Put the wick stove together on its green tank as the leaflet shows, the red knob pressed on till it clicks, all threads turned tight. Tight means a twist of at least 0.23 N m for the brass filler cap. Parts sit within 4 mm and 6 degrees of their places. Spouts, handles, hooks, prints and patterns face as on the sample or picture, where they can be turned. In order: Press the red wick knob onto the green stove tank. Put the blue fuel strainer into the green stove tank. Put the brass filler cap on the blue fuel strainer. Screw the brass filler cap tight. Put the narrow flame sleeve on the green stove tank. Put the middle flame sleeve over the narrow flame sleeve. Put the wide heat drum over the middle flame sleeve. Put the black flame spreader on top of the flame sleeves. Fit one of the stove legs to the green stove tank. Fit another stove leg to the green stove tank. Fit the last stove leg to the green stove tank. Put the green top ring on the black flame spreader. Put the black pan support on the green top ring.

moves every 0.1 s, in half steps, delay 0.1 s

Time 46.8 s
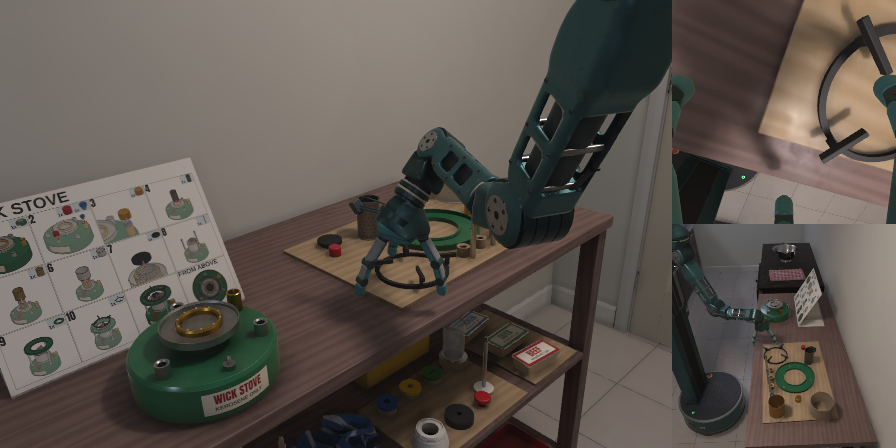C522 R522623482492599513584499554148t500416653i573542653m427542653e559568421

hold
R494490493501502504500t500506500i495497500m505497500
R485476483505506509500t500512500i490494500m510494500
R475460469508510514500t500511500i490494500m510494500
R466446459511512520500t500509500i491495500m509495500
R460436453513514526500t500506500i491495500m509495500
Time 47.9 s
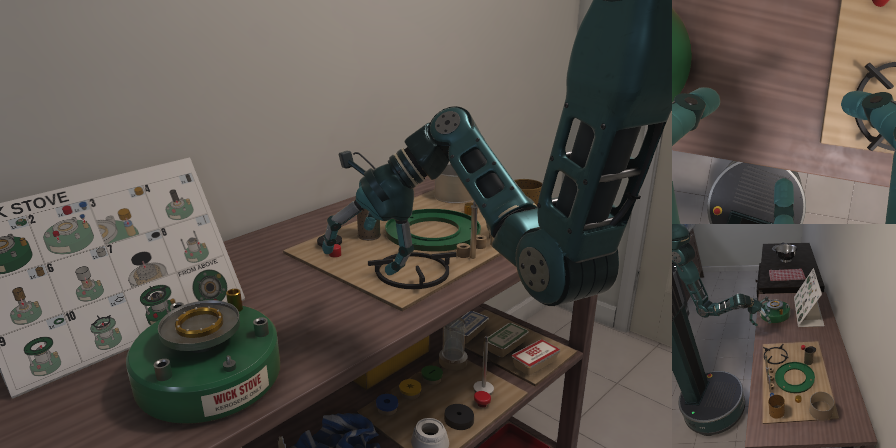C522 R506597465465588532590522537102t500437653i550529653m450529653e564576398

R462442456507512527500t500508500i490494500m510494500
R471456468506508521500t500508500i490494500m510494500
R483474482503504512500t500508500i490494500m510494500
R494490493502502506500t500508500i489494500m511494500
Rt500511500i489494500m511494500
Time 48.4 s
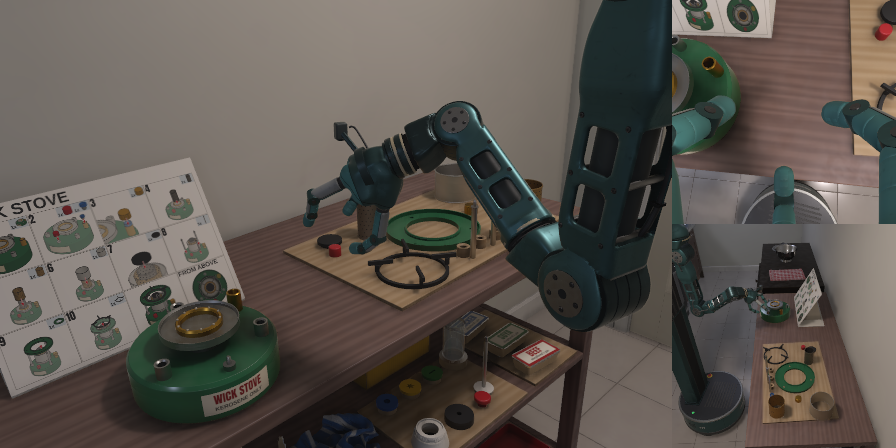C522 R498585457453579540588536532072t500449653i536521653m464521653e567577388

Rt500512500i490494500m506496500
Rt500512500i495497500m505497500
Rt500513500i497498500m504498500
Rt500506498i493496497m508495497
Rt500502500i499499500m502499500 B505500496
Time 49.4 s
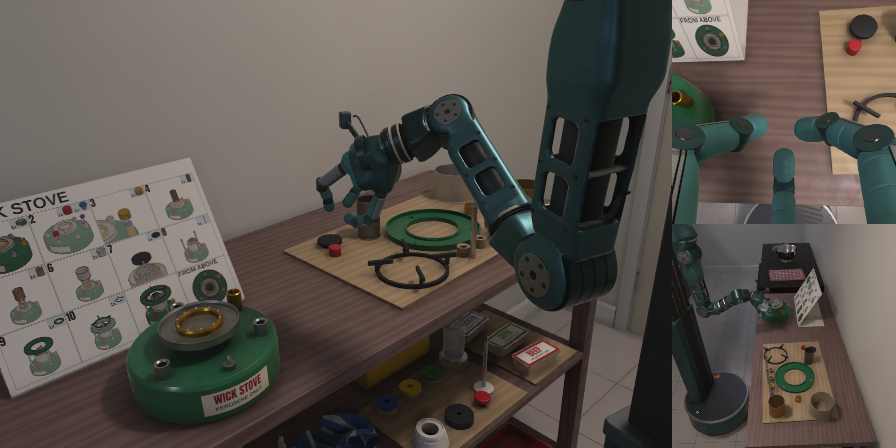C522 R499585477457578545590536523028t500475651i518510650m482510650e563577399

Ri505503502 B532499473
Rm495503502 B515500485
R506492482 B502500488
B497500477
R502498493 B497500458
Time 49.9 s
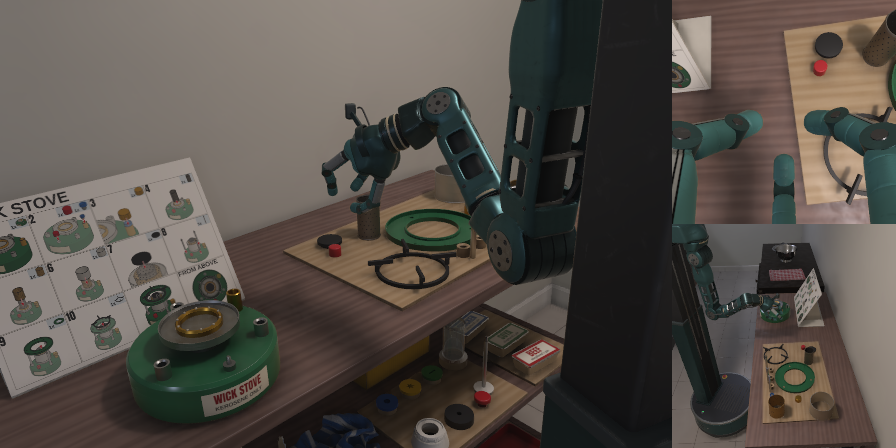C522 R503585493461579548592536516039t500471652i524514652m476514652e559577413

B498500443
R501504512 B498500436
B499500437
B499500444
B499500458
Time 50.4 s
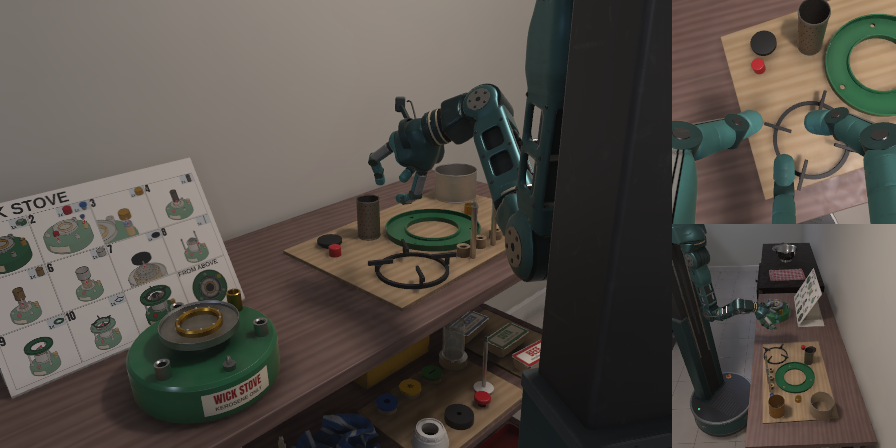C522 R526585504472579555593536496039t500471652i524514652m476514653e564577413

R497498497 B498500475
R496500499
hold
hold
hold
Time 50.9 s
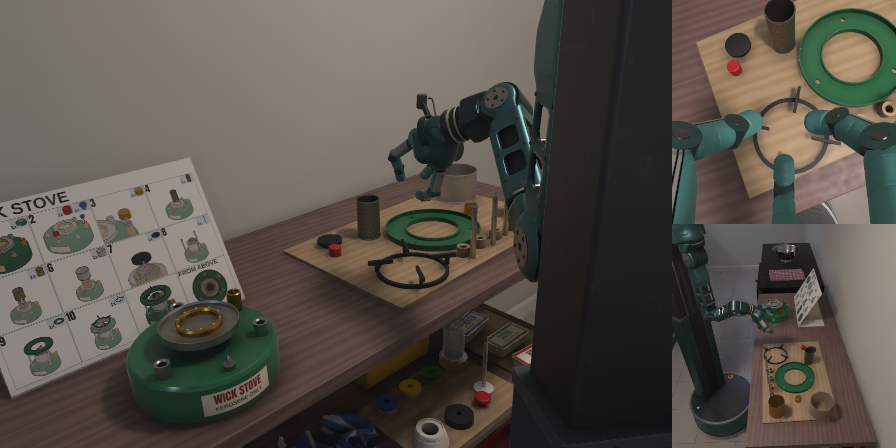C522 R534585505475579557593536490040t500471652i524514652m476514653e566577413

hold
R499500498
hold
hold
hold
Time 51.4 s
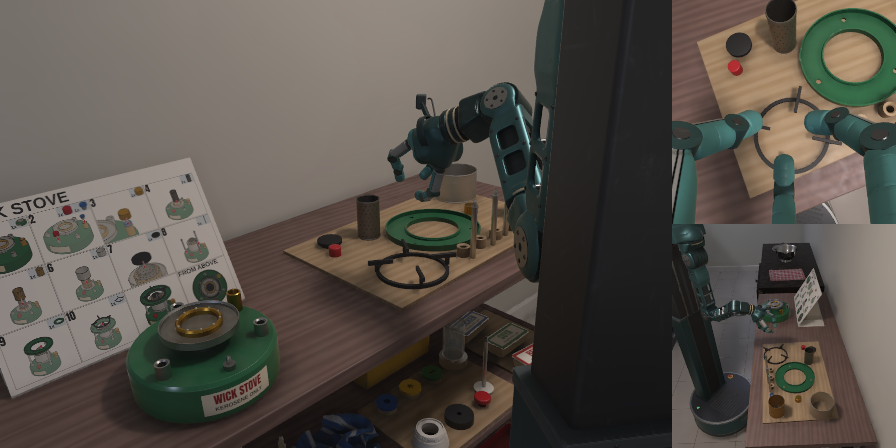C522 R533585505475579557593536490040t500471652i524514652m476514653e566577413

R500504500
R500514500e500516500
R500532500e501534502
R500546500e500544500
R500552500e501544496
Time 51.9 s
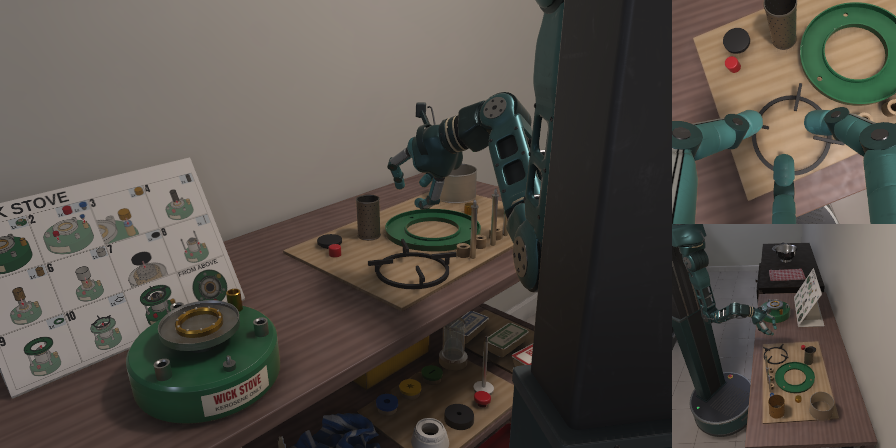C522 R533590505475579557593536490040t500471652i524514652m476514653e566581412

R500550500e501542496
R500544500e499542498
R500536500e501542502
R500524500e500538506
hold
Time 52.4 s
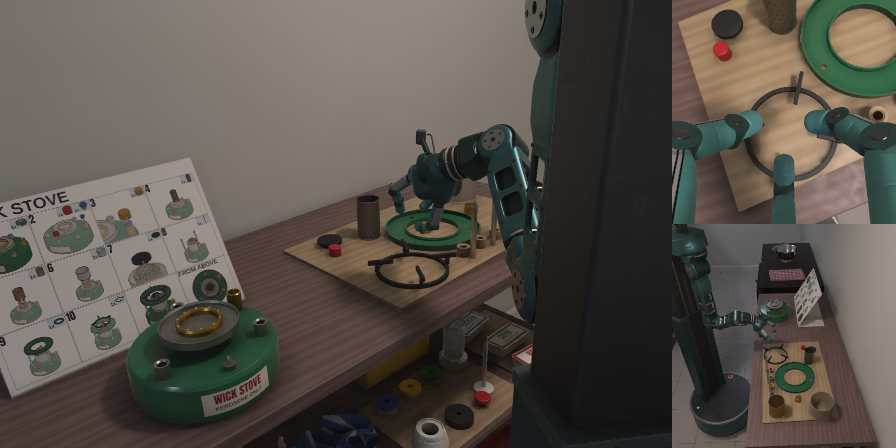C522 R533602505475579557593536490040t500471652i524514652m476514653e566592412

hold
hold
hold
hold
R484502510494504502500
R465504526488506501500
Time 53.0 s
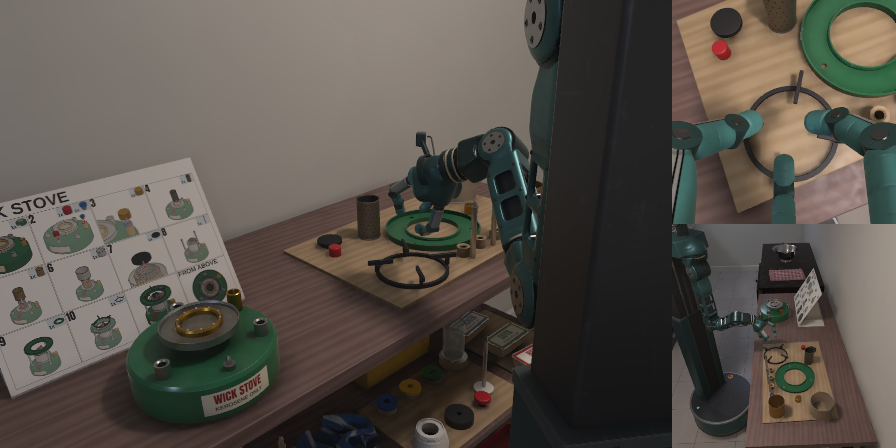C522 R533602505475579557593536490040t500471652i524514652m476514653e566594413

R441506543482508501500
R423510554475510500500
R415508560473510499500
R413506562474506495500
R415512560471502491500
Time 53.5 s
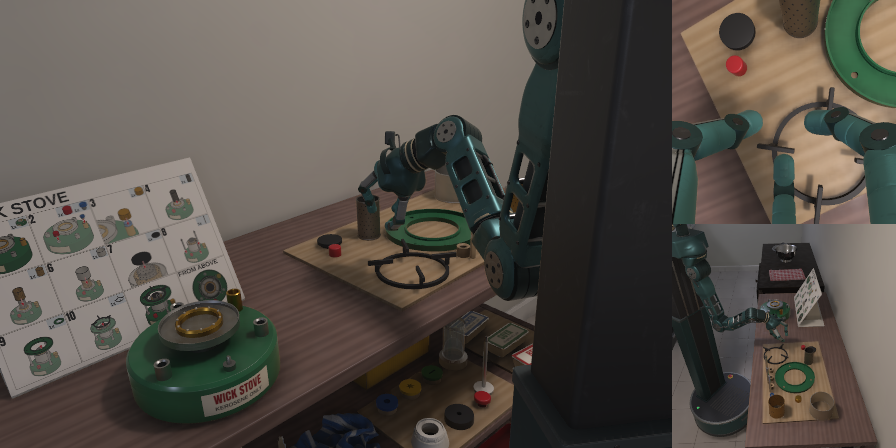C522 R518604516479588543591533476040t500471652i524514652m476514653e560591431

R422520556470500487500
R434528549469500485500
R445534542469502483500
R453540535469502483500
R460544529471500485500
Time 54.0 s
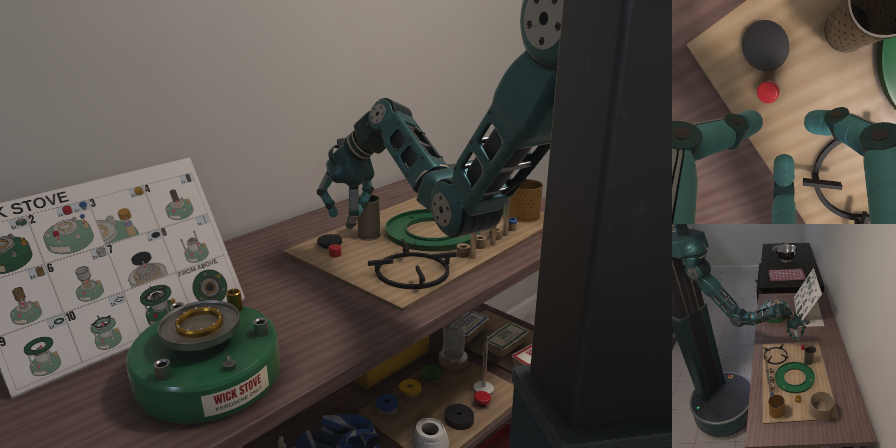C522 R498611530491598517594514468040t500471652i524514652m476514653e545576457

R472544520480500489500
R485538512488500495500
R493522506
R499506502500500500500
hold
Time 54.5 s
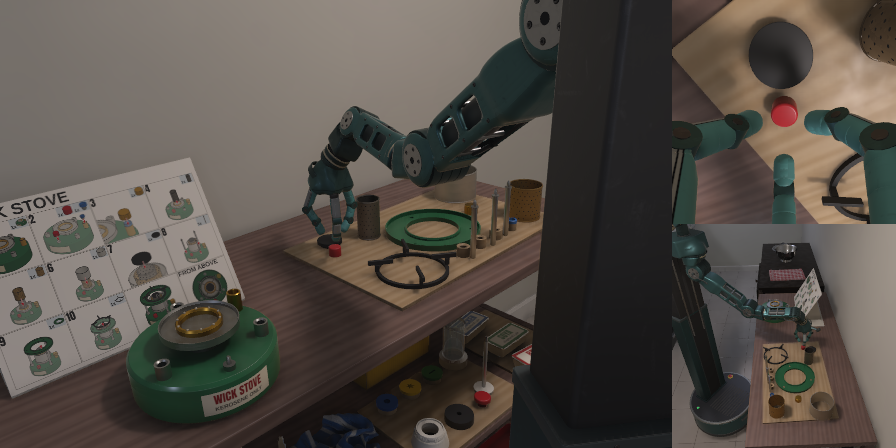C522 R492620534500600500594500466040t500471652i524514652m476514653e537562469

hold
R500512500
R500526500501502502500
R500536500
R502542499
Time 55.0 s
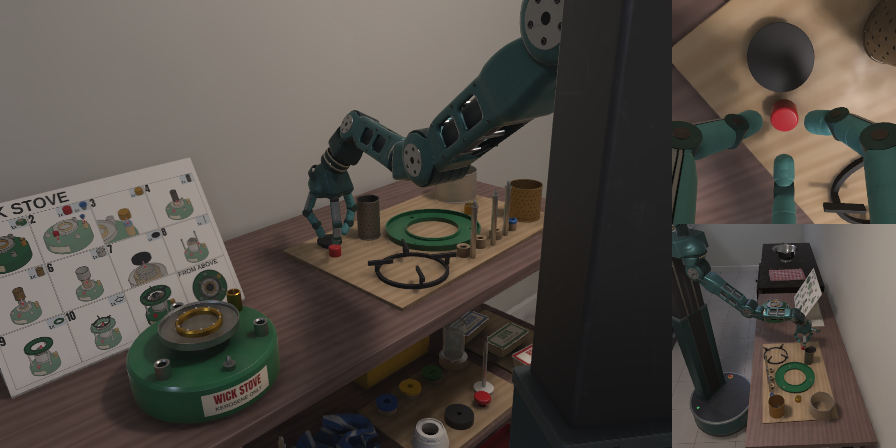C522 R492623534500600500594500466040t500471652i524514652m476514653e537563468

R500536500
R500528500
R500514500
hold
R500500500
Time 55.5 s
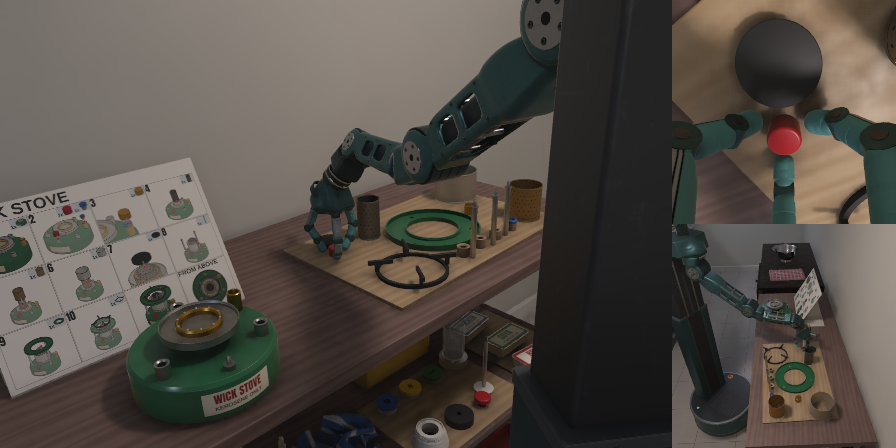C522 R492631534499600500594501465040t500471652i524514652m476514653e537562469

hold
Rt500502500i498499500m503498500
Rt500504500i496498500m505497500
hold
Rt500504501i496498500m505497500
Rt500504501i496498500m505497500
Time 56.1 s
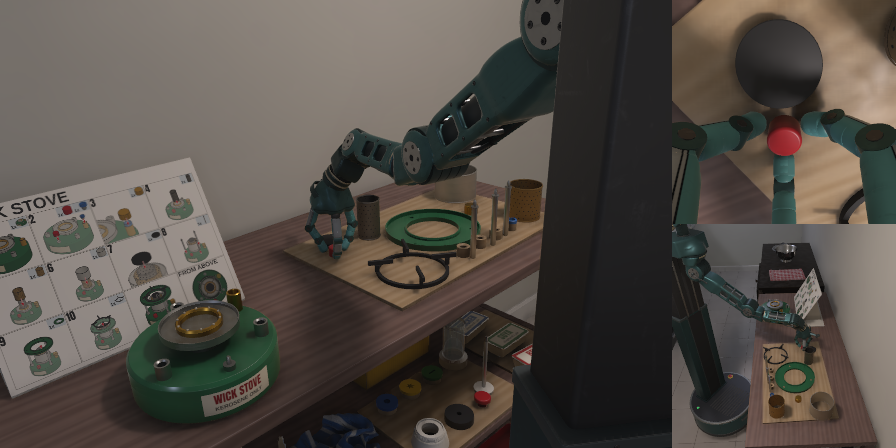C522 R492631534499600500594501465031t500475652i521512652m480512653e537562469

Rt500504500i496498500m505497500
Rt500506500i496498500m505497500
Rt500502499i498499499m502499499
Rt500507497i492495496m508495495
Rt500512494i485492492m515491491
R500498500t500515493i482490490m518490489
